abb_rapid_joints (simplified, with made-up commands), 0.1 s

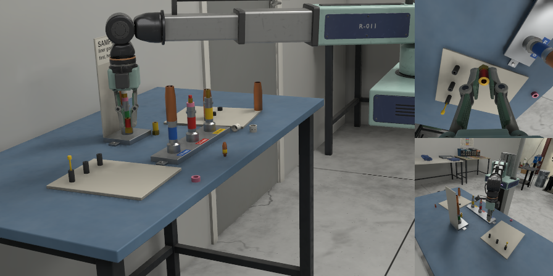R joints -34 93 159 159 0 -93 -81, 694 435 950, 0 0 -100, -90 -43 0, 15. Torso joints 651. Camera -205 1782 1388, 43 -85 -29, -90 -44 -5
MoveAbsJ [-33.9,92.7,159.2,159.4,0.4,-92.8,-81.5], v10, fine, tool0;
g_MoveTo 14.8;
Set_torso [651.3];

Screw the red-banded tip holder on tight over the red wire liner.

MoveAbsJ [-30.3,95.4,140.9,141.2,0.1,-95.2,-114.0], v800, fine, tool0;
g_MoveTo 7.6;
